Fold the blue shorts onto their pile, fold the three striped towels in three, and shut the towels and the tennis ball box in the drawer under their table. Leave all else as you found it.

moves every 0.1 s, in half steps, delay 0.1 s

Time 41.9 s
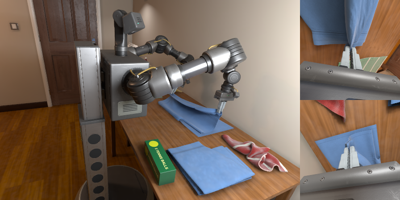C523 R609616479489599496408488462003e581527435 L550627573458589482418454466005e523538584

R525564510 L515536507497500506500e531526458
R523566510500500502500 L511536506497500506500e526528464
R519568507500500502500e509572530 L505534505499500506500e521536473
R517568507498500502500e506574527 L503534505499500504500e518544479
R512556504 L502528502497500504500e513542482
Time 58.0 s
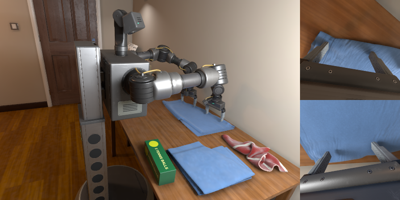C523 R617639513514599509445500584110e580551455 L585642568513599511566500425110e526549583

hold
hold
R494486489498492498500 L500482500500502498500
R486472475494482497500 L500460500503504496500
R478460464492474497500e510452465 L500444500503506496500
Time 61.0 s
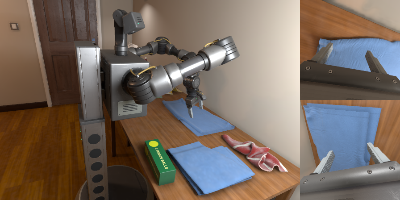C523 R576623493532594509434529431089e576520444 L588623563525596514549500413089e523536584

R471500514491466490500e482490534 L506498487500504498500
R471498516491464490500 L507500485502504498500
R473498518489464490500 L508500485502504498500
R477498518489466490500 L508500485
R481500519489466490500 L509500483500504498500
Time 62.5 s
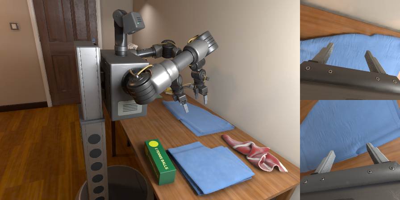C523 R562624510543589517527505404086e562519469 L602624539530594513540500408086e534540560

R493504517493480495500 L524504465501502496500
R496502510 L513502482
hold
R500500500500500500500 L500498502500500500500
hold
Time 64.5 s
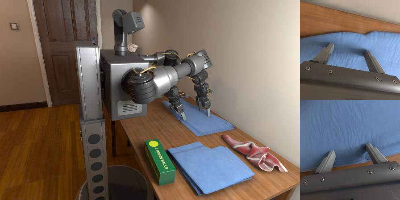C523 R561644516544588517536500407083e565541476 L607644533532594512536500407083e537554554

R500504500500500500503 L500504500500500500510
hold
hold
R502504500498500500497
hold
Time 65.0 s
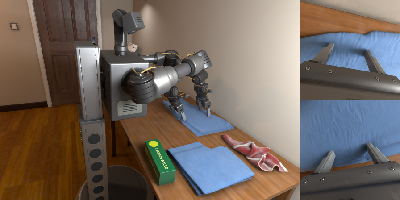C523 R561644516544588517536500407086e565541476 L607644533532594513536500407085e537554554

hold
hold
R500506498
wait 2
R502506498500500502503
R502506498500500502494 L500504502500500502492
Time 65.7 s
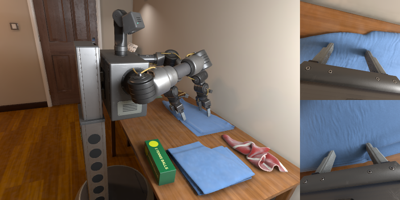C523 R561644516544588517536500407083e565541477 L607644533532594513536500407085e537554554

hold
R500506500 L500504500500500500492
hold
R500506500498500500492 L502504500500500500492
hold
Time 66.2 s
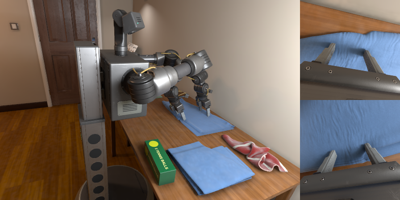C523 R561644516544588517536500407070e565541477 L607644533532594513536500407077e537554554

hold
L500504502
R500506498500500502493 L500504502498502502493
hold
R502506498498500502500 L500504500500500500500
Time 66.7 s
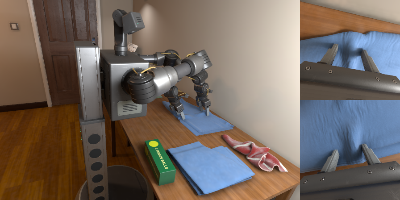C523 R561644516544588517535501407063e565541476 L607644533532594512535500406063e537554554

hold
R502506498498500502492 L500504500500500500493
L500504500500500502500
hold
hold
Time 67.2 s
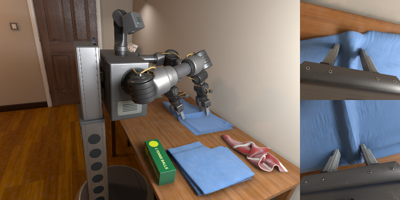C523 R561644516544588517536500407056e565541476 L607644533532594512535500406056e537554554

hold
R500506498500500500493 L502504502500500500492
hold
hold
hold
R502506500498500502493 L500504502500500500493
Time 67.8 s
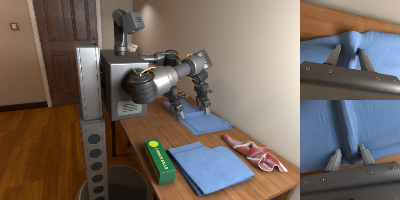C523 R561644516544588518536501407049e565541476 L607644533532594512535500406048e537554554

hold
hold
hold
R500506498498500500492 L500504500500500502493
hold
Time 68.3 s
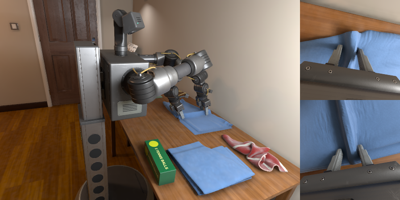C523 R561644516544588517536500407035e565541476 L607644533532594512535500406035e537554554

hold
hold
R502506498500500502492 L502504502500500500492
hold
hold
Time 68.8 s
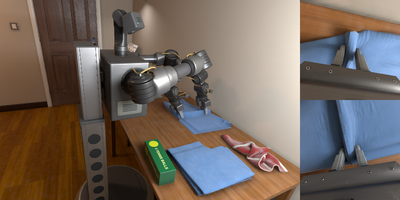C523 R561644516544588517536501407028e565541476 L607644533532594512535500406028e537554554

R500506500498500500500
R500506500498500500492 L500504502500500500493
hold
hold
hold
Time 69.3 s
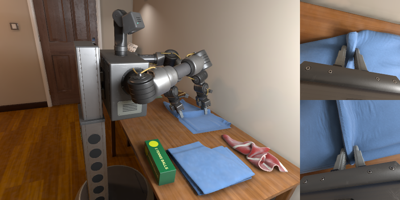C523 R561644516544588517535500407021e565541477 L607644533533594512535500406021e537554554

R500506498498500502493 L502506502500498502492
hold
hold
hold
R500506498500500500492 L500506502500500500492
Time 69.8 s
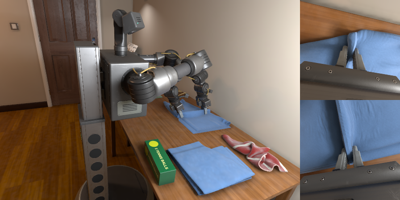C523 R561644516544588517535500406015e565541477 L607644533532594512536500407016e537554554

hold
R500506500500500502497
hold
R500506500498500502494
R500506500498500502494
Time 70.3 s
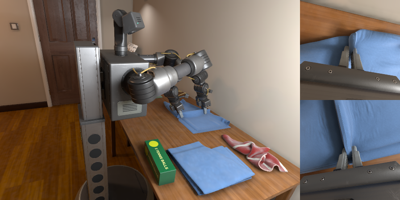C523 R561644516544588517535500406012e565541476 L607644533532594512536500407008e537554554

R500506500500500502495
R500506500500500502495
R500506502500500502495
hold
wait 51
R498492500 L502490500
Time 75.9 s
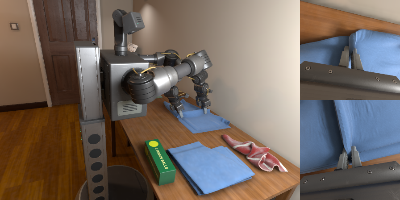C523 R561644516544588517535500406010e565541476 L607644533532594512536500407008e537554554

R498476500 L500474500
R498456500 L498456500
R496440499 L496442499
R494432497 L496432499
R492434497 L494434499
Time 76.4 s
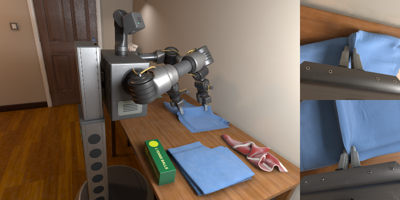C523 R561635516544588517535500406007e565534474 L607635533532594512536500407007e536548555

R494436497 L492436499
R494436497 L492436499
R491438494e478436484 L492436497
R491438494e464424486 L490438496
R493450495e470438485 L490450498
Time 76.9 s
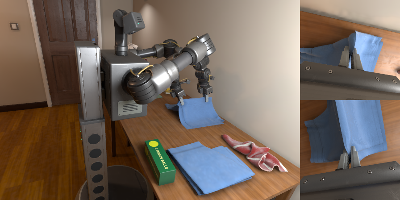C523 R559618515544588517535500406007e562519470 L605618533532594512536500407007e534536557

R492464497e484464487 L494464499
R496480497 L498482500
hold
R500500500
hold
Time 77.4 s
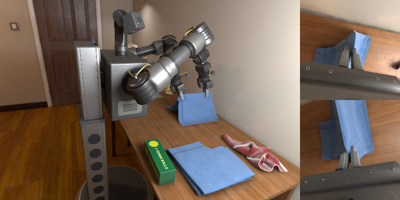C523 R558610514544588517535500406007e557510467 L604610532532594512536500407007e532531557

hold
hold
hold
R500482500 L500482500
R500462500500498500500 L500462500
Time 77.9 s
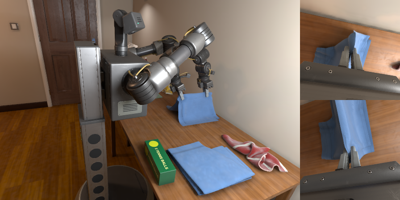C523 R558609514543589516535500406007e557509466 L604609533532594512536500407007e532530557

R498444500 L500442500500498500500
R496436497500496500500 L498434500500496500500
R492434499500490500500 L491434505500490500500e480446487
R486438500500486500500 L480440513500486500500e475440492
R478442500500484500500 L466442523500484500500e468438507
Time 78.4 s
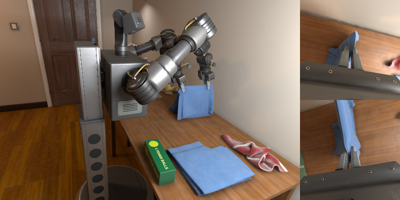C523 R557593514542589520542500409007e555499458 L602593534531594514542500409007e528518555

R469448501498482500500 L452446531500482500500e464442522
R465456500498480502500 L448456536500480500500e462444524
R465464500500478502500 L448464534500478500500e464454522
R469470501500478502500 L446470532500476502500e464460522
R469472501498476502500 L444472533500476502500e460458522
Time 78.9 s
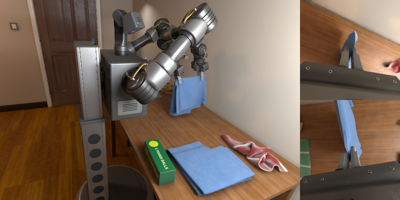C523 R548582515537589526558500418007e552492451 L589582543528594519558500419007e518505561

R467474503498476502500 L440474535500476502500e460462524
R465476504500476502500 L437476536500476500500e458462524
R465480504500476502500 L435480536500476502500e456462523
R467484503500476502500 L436482534500476502500e457470525
R469486505500474502500 L436486534500474502500e457474525
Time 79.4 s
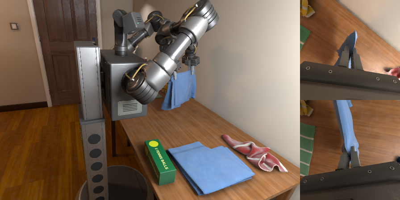C523 R540576516529590533575500433006e551489447 L572576553522594524575500433007e507495568

R470488507498474502500 L436490532500474502500e457470517
R470490507498476502500 L436490532500474502500e456472519
R470492507498476500500 L434490530500476500500e459480526
R470494507498474500500 L435492528500476500500e461488530
R470494509500474502500 L435494528498476502500e463490528
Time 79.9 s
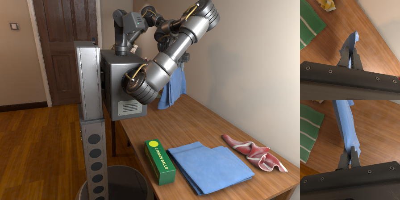C523 R532574518521591537588499453006e551489446 L555574561516595528588499452007e496489575

R472494512500476502500 L435494528498474502500e458484524
R474494512498476502500 L435494528500474502500e452476510
R472496512498474502500 L431494525500476502500e451480512
R472496512498474500500 L431496525500476500500e454488521
R478498511500480500500 L444498519500480500500
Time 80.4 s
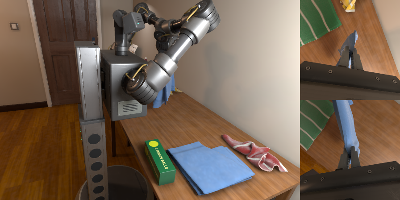C523 R525573521511591539597500474006e552490447 L537573569509595530596499474007e483485581

R485498508500486502500 L461498514500486502500
R493498503 L481498507500492502500
R500498498500498500500
R500500498
hold
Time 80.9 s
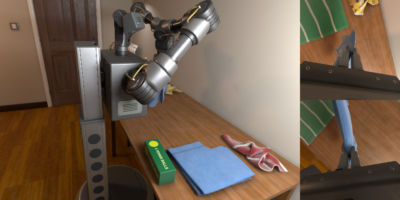C523 R523573523508591540598500480006e552491447 L532573571506595530598500480007e480485583

hold
hold
hold
hold
hold
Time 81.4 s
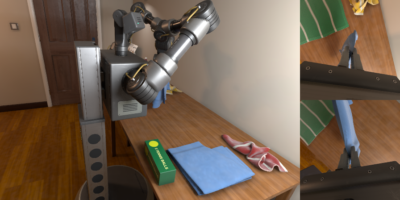C523 R523573523508591540598500480006e552491447 L532573571506595530598500480007e480485583

hold
hold
hold
hold
hold
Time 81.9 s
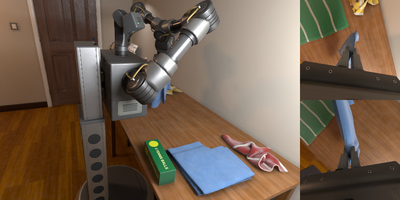C523 R523573523508591540598500480006e552491447 L532573571506595530598500480007e480485583

hold
hold
hold
hold
hold
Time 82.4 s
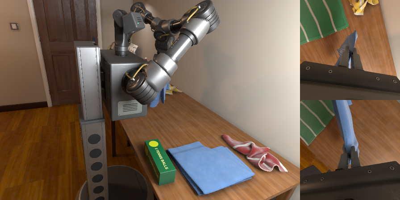C523 R523573523508591540598500480006e552491447 L532573571506595530598500480007e480485583

hold
hold
hold
hold
hold
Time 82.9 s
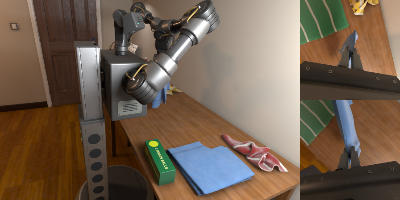C523 R523573523508591540598500480006e552491447 L532573571506595530598500480007e480485583

hold
hold
hold
hold
hold
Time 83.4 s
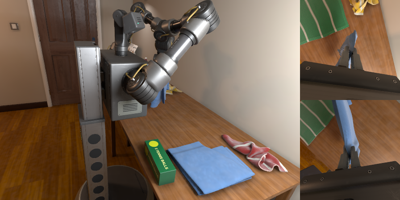C523 R523573523508591540598500480006e552491447 L532573571506595530598500480007e480485583

hold
hold
hold
hold
hold
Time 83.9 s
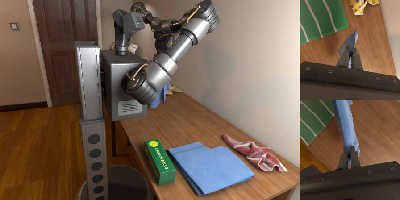C523 R523573523508591540598500480006e552491447 L532573571506595530598500480007e480485583

hold
hold
hold
hold
hold
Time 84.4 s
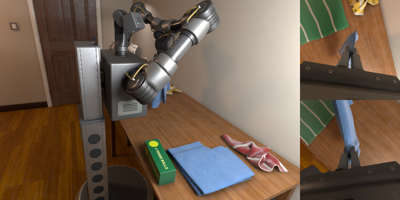C523 R523573523508591540598500480006e552491447 L532573571506595530598500480007e480485583

hold
hold
hold
hold
hold
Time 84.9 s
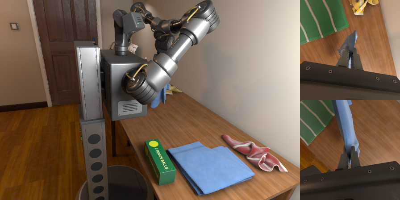C523 R523573523508591540598500480006e552491447 L532573571506595530598500480007e480485583

hold
hold
hold
B495500500
B482500500
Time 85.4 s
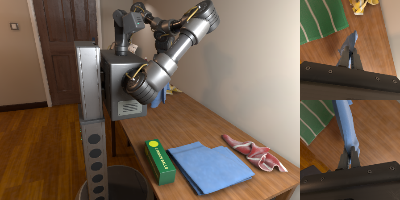C523 R523573523508591540598500480006e552491447 L532573571506595530598500480007e480485583

B466500500
B454500501
B448500501
B447500501
B450500500
